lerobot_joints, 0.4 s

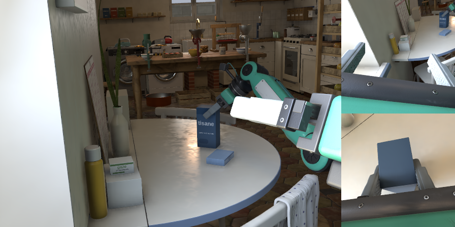R joints 15 28 73 88 25 -82 141, 365 -867 906, 62 -41 -66, -55 -83 0, 49. L joints 22 25 -20 127 79 -53 130, 505 30 1113, 31 -95 -7, -88 -25 -41, 110. Torso joints 658. Camera 676 389 1222, -13 -96 -23, -99 15 -5
{"right_j1.pos": 15.2, "right_j2.pos": 27.8, "right_j3.pos": 73.2, "right_j4.pos": 88.1, "right_j5.pos": 24.8, "right_j6.pos": -81.7, "right_j7.pos": 141.0, "right_grip.pos": 45, "left_j1.pos": 22.5, "left_j2.pos": 25.2, "left_j3.pos": -20.5, "left_j4.pos": 127.0, "left_j5.pos": 79.2, "left_j6.pos": -53.3, "left_j7.pos": 130.2, "left_grip.pos": 100, "t1.pos": 658.3}

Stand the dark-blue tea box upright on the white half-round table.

{"right_j1.pos": 15.1, "right_j2.pos": 27.7, "right_j3.pos": 73.2, "right_j4.pos": 88.0, "right_j5.pos": 24.8, "right_j6.pos": -81.6, "right_j7.pos": 140.9, "right_grip.pos": 71, "left_j1.pos": 22.5, "left_j2.pos": 25.2, "left_j3.pos": -20.5, "left_j4.pos": 127.0, "left_j5.pos": 79.2, "left_j6.pos": -53.3, "left_j7.pos": 130.2, "left_grip.pos": 100, "t1.pos": 658.1}
